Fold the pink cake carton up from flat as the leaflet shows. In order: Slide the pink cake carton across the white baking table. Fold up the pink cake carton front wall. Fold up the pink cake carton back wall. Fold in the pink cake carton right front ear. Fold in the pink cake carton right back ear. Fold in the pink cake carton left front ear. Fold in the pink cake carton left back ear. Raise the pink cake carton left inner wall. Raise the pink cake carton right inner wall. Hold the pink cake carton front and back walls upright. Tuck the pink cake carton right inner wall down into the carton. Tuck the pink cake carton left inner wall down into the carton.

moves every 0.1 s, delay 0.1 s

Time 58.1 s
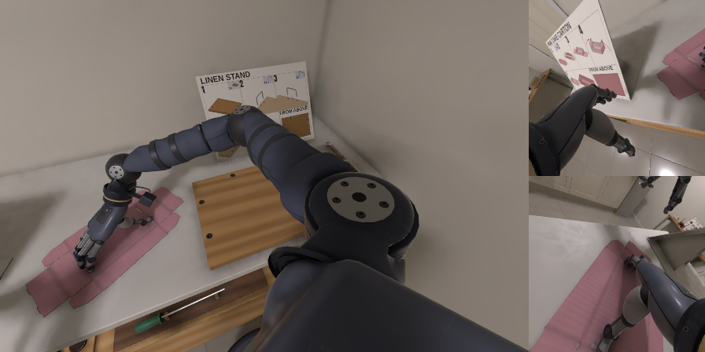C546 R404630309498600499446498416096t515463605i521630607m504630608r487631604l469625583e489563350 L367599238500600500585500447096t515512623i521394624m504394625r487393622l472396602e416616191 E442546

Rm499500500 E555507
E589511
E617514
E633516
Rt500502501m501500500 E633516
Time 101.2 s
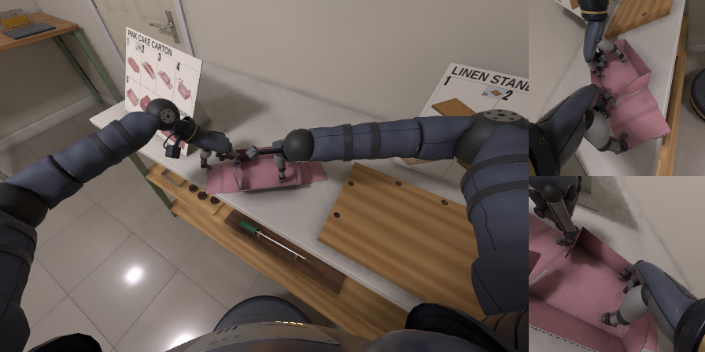C552 R511622351499600500485500599051t515501624i515592625m506543574r490540566l478539559e593556311 L469619349500600500402500481041t515491617i515415618m506456575r490459566l478461560e393574289 E496553

Ri502503501 L517502519500503500500
L511503521
L506504522
Rt502503501i501504500 L502504520
Rt500509501i500496500m500500499r500500499l501500499 L497501505
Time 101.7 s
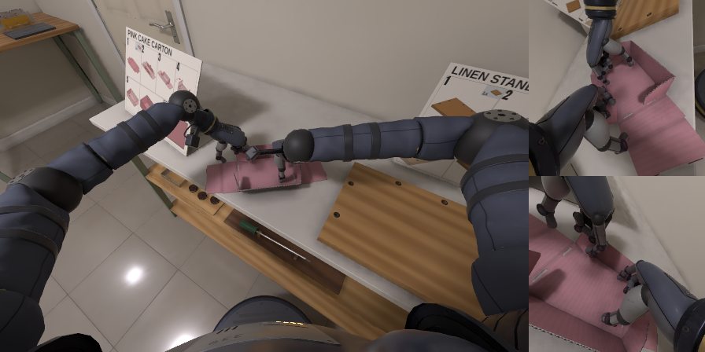C552 R511622351499600501485499599051t515502624i515592627m506543574r490540566l478539559e593556311 L477619357500600500401500486041t515491617i515415618m506456575r490459566l478461560e404574297 E496553

Rt501516500i501488500m500500497r500500497l501500497 L492499489
Rt501526499i501477499 L481500481
Rt502530498i502474499m500500497r500500497l500500497 L472501480
Rt502525499i502479500m500500497r500500497 L468501487
Rt502512500i502490500m500500497r500500497l500501498 L471500496e481496486
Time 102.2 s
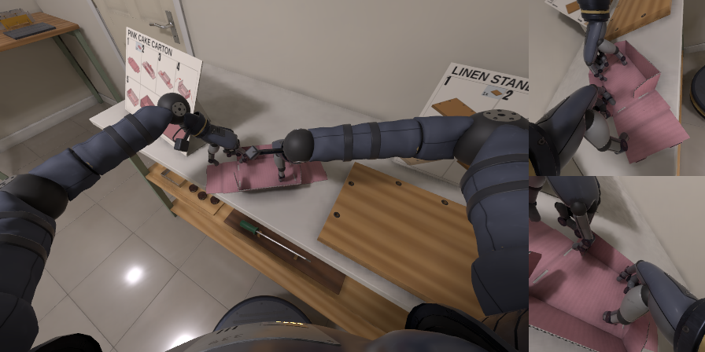C552 R511622351499600501485499599041t514508625i514584626m506543571r490540563l479540556e593556311 L470618351500600500401500486041t515491617i515415618m506456575r490459566l478461560e396575291 E496553

Rt501501501i501499500m500500497r500500497l501501498 L483500501e490495493
Rt501497501i501502500m500500497r500500497l501501498 L495501503e497497498
Rt500494501i500505500m500500497r500501497l500501498 L500502503
Rt500493500i500507500m500501498r499501499
Rt500491500i500508500m500501500r499502500l500500501
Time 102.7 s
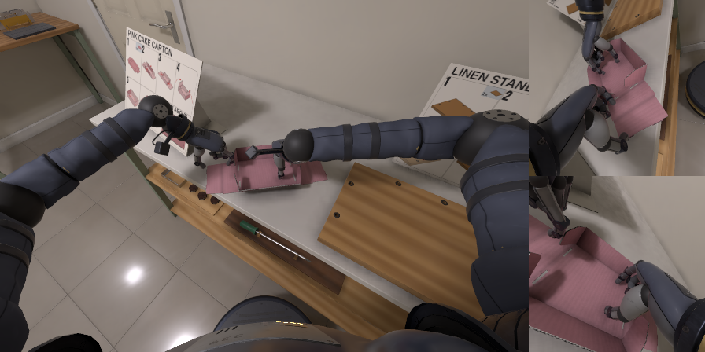C552 R511622351499600501485499599032t515514625i515580626m506544566r491540558l479541553e593556311 L462618350500600500401500486041t515491617i515415618m506456575r490459566l478461560e391574287 E496553

Rt500490500i500509500m500500502r500501502l500499502
Ri500510500m500499504r500500503l500499503 L500502503
Rt500489500 L500503505
Ri500510499m500500503r500500503l501499502
Rm500500503l501499502
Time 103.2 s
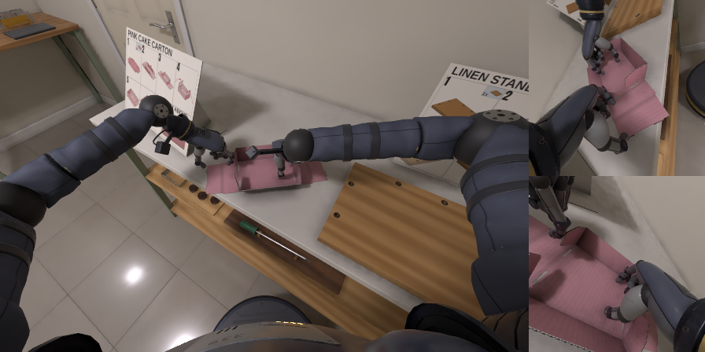C552 R511622351499600501485499599036t515513625i515585626m506543569r490541561l478540555e593556311 L462619350500600500401500486041t515491617i515415618m506456575r490459566l478461560e391574287 E496553

Rr500500502
Ri500503500m500500502l500500501
Rt500490500r500500501l500500501 L500501500500500499500t500498497i500504494
L497501496500500498500t501488490i501512490
Rm500500501r500500501 L493502490500499497500t500494499i500506500m500500499l501500499
